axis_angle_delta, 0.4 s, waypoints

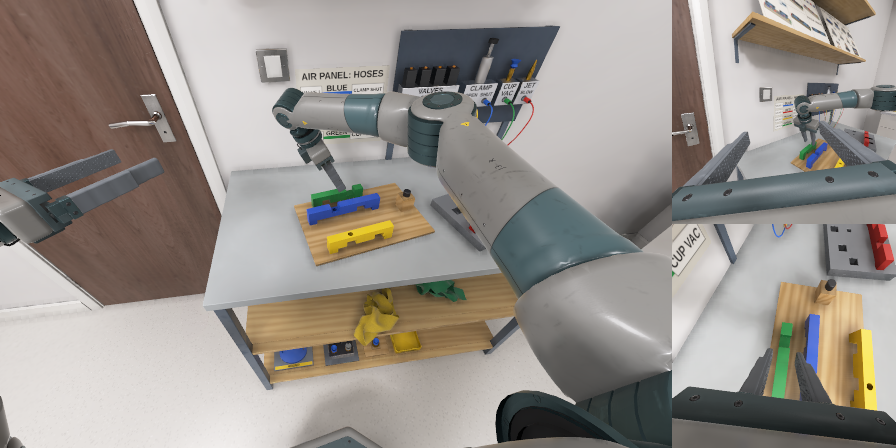R 766 -220 90, 2 -44 -90, -100 -5 0, 41. L 601 190 334, 68 -73 -7, -71 -68 18, 128. Base. Camera 134 -22 583, 67 -20 -71, -29 -96 0

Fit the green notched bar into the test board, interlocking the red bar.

right position: 0.0 -0.3 -4.7; rotation: -0.48 -0.86 -0.14 0.4
left position: 0.0 0.0 0.0; rotation: 0.63 -0.78 0.06 0.1
base: 0.0 0.0 0.0
